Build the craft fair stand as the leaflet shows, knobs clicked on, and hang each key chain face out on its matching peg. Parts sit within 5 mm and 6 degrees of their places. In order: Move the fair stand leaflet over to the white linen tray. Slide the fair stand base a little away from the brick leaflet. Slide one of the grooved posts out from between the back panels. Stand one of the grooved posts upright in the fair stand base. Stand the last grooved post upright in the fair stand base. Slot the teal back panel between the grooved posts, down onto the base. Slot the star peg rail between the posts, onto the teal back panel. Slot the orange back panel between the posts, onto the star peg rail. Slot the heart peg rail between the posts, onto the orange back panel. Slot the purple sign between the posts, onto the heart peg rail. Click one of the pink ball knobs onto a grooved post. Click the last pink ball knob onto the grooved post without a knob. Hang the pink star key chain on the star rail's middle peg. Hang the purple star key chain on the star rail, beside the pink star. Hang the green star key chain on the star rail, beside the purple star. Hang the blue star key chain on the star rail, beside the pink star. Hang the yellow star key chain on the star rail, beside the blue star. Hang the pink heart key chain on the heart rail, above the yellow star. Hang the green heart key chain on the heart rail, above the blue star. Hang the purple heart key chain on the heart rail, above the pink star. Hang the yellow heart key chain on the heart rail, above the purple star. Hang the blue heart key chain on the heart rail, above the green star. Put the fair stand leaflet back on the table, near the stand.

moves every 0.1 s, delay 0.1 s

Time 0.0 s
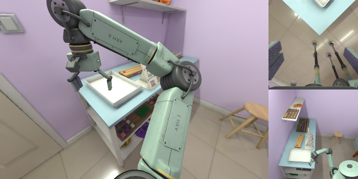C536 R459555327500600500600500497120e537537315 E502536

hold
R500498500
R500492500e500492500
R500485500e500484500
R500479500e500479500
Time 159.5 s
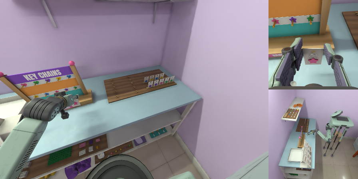C541 R402599344472555579595503531045e413602212 E479542

R442502499513497503500e510516490
R453504512509498502500e498494499
R465504523506498501500e489481510
R479504526e486478517
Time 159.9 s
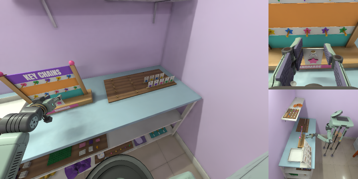C541 R377600344467539586594501535045e416607208 E479542

R489503522e489486516
R496501513e494495511
R500500506e498499505
Re500500500
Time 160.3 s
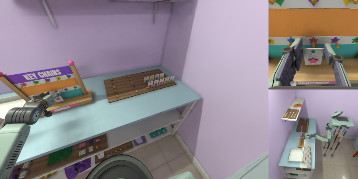C541 R371601352466537587593500536045e412601214 E479542

hold
hold
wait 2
R501499501
hold
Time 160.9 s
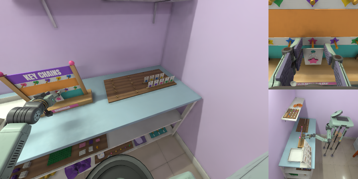C541 R371601353466537587593500536045e412601214 E479542

hold
hold
R498501503
R496501506
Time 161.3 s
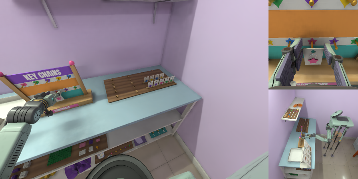C541 R371601353466537587593500536045e412601214 E479542

R496502507
R497503505500500500510
R499502503500500500507
hold
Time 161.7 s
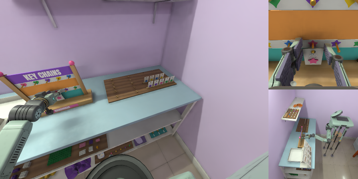C541 R370602356466537587593500536051e411601217 E479542

hold
R500501499500499500500
R501504498501497500500
R503507496501495501500
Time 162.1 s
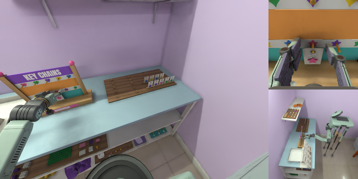C541 R370603356465537586593500537053e411601217 E479542

R504509495501494501500
R503509495501494500500
R503509495501494500500
R503507495501494501500
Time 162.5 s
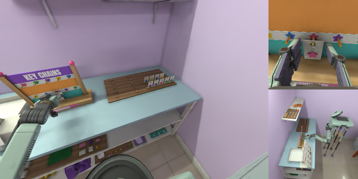C541 R371606354458535584589500545053e413608217 E479542

hold
R500502499
hold
R500500500500500500483
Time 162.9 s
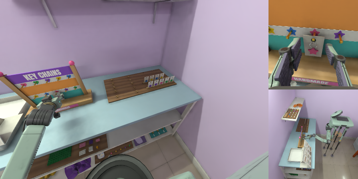C541 R372608352454534582587500549053e415613217 E479542

hold
hold
hold
hold
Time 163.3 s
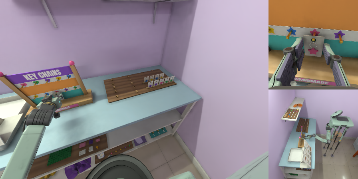C541 R372608352454534582587500549037e415613217 E479542

hold
hold
R499500503
R497500506
R497500508
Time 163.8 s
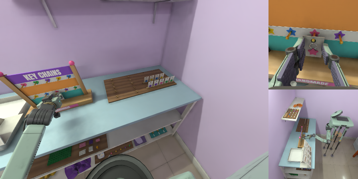C541 R371608353454534582587500549036e415613217 E479542

R498500508
R498500504
hold
hold
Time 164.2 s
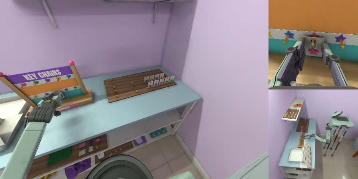C541 R370608356454534582587500549036e413612220 E479542

hold
hold
R506499487
R514497473500500499517
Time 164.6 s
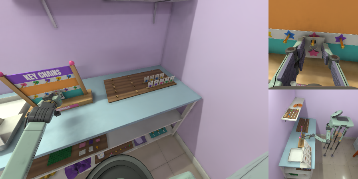C541 R371608355454534582587500549036e414612220 E479542

R524495467
R535494470500501500500
R546495488
R555496506499502500500
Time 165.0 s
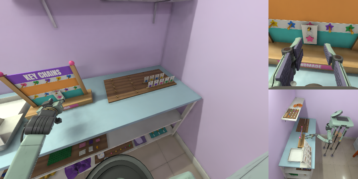C541 R386605343454534582587500549053e420615207 E479542

R559497518e494512523
R562497522500502500500e492513533
R561497522500502500500e491510538
R560497522500502500500e489506542
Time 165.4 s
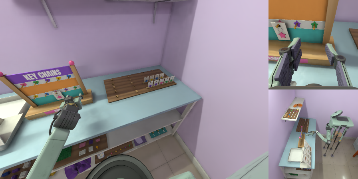C541 R409604350456534583589500546053e418619216 E479542

R561497522500503500500e490503550
R558497521e491501554
R556497520500502500500e491494555
R550497518500502500500e483464549
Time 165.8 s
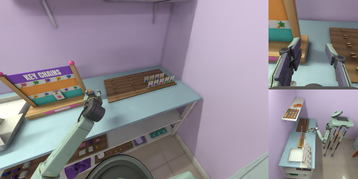C541 R435603359459534585590500543053e414621237 E479542

R551497519500502499500e479438553
R555497520500502500500e489440564
R559497522500502500500e505458574
R559497522500502499500e514459573
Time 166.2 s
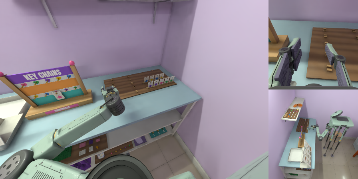C541 R459601367461534586591500541053e408600262 E479542

R560498521499503500500e524446572
R559497521e533436568
R559496521500502500500e542436561
R560496521500503499500e550440552
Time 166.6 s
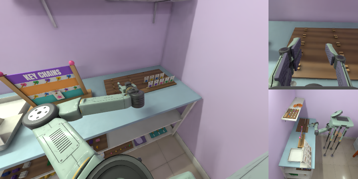C541 R485600377464534587592500539053e418577294 E479542

R561496521e557447546
R560497521499502500500e556473541
R559498521499503500500e554484534
R559501522e555488530
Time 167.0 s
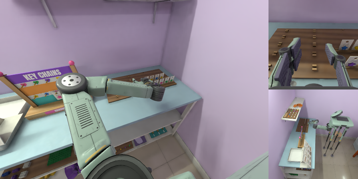C541 R512599386466534588593500536053e442557316 E479542

R554507523500502500500
R548517525
R536522522
R525519516e527504509
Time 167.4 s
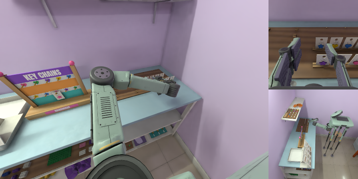C541 R536605398467534588594500535053e470559330 E479542

R513512510e516495503
Re504496500
hold
R499501500
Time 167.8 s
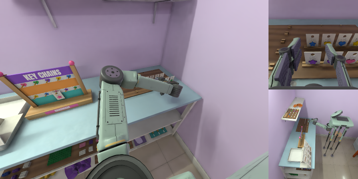C541 R539607400468534589594500534053e475557331 E479542

hold
R499506501
R498515504
R498517506
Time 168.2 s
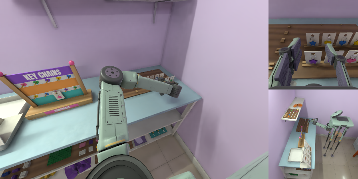C541 R539609401468534588594500534053e475558331 E479542

R498512505
R498507504
R498504504
R499503504
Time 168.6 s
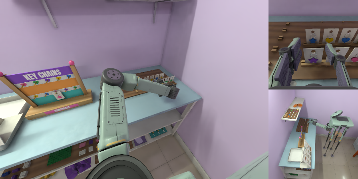C541 R538614403468534589594500534053e475561331 E479542

hold
hold
R500500500500501500490
hold
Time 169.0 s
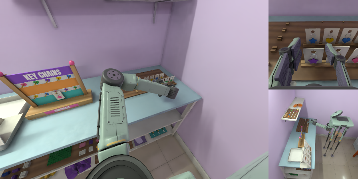C541 R538615404468534589594500534052e475561332 E479542

hold
hold
hold
hold
R500493500500500500496
